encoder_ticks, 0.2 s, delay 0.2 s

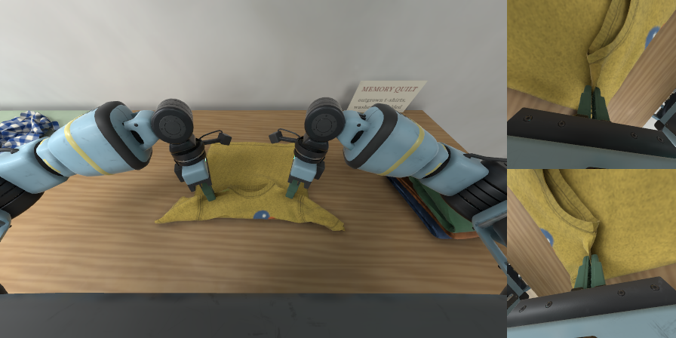R joints 102 33 -72 106 92 -96 1, 446 -100 828, -23 17 -96, 91 -31 -27, 3. L joints 106 37 -77 109 95 -92 1, 437 115 830, -23 -18 -96, -91 -31 27, 4. Torso joints 334. Base. Head 0 52. Camera 213 0 1227, 62 0 -79, 0 -100 0
3212,2421,1233,3252,3093,952,2057,3,3259,2468,1173,3286,3132,1001,2056,4,334,0,0,2048,2049,2639

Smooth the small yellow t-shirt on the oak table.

3249,2420,1246,3312,3103,913,2058,5,3299,2467,1190,3340,3142,959,2050,0,334,0,0,2048,2051,2638
